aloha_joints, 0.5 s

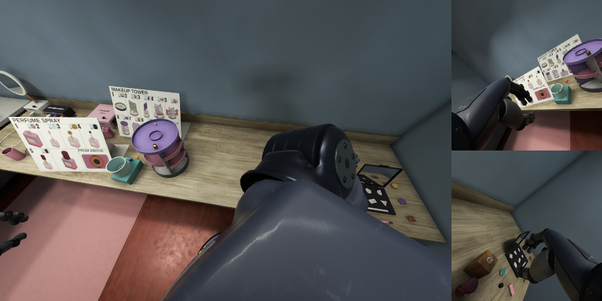R joints -47 -2 64 123 -19 -87 65, -92 -606 192, -41 -17 -90, -45 -81 36, 36, tips 15 21 124, 24 72 126, 7 72 126, -10 40 66, -21 39 60. L joints 14 39 -5 130 49 -66 4, 510 200 360, 37 -21 -90, -78 46 -43, 22, tips 15 -29 124, 24 -65 125, 6 -65 125, -10 -41 66, -21 -39 60. Torso joints 832. Base. Head -52 55. Camera 95 -57 753, 36 -45 -82, -79 -62 0
[0.242, 0.688, -0.081, 2.261, 0.857, -1.161, 0.076, 0.23, 0.015, -0.029, 0.124, 0.024, -0.065, 0.125, 0.006, -0.065, 0.125, -0.010, -0.041, 0.066, -0.021, -0.039, 0.060, -0.815, -0.032, 1.120, 2.152, -0.331, -1.517, 1.129, 0.37, 0.015, 0.021, 0.124, 0.024, 0.072, 0.126, 0.007, 0.072, 0.126, -0.010, 0.040, 0.066, -0.021, 0.039, 0.060, 0.832, 0.000, 0.000, 0.000, -0.908, 0.956]

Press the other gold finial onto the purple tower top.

[0.239, 0.688, -0.080, 2.261, 0.856, -1.158, 0.074, 0.23, 0.015, -0.028, 0.124, 0.024, -0.065, 0.125, 0.006, -0.065, 0.125, -0.010, -0.041, 0.066, -0.021, -0.039, 0.059, -0.946, -0.028, 1.183, 2.084, -0.041, -1.765, 1.369, 0.38, 0.015, 0.021, 0.124, 0.024, 0.073, 0.125, 0.007, 0.072, 0.126, -0.010, 0.041, 0.065, -0.021, 0.039, 0.060, 0.833, 0.000, 0.000, 0.000, -0.907, 0.956]
